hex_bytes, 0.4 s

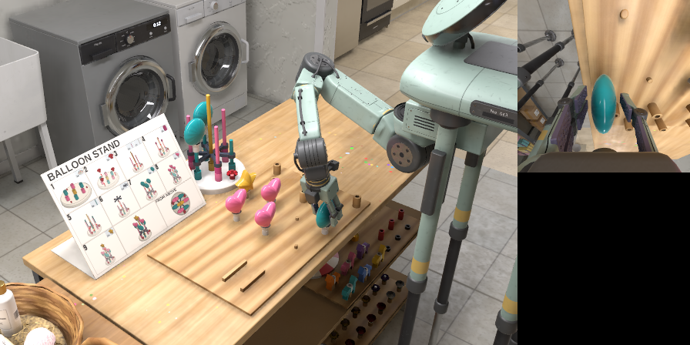R 179 988 1330, 21 94 26, -79 1 61, 54. Base. Camera 1068, 0 54 84, 100 1 0

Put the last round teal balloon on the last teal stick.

8017FE8078008008008BC800800800
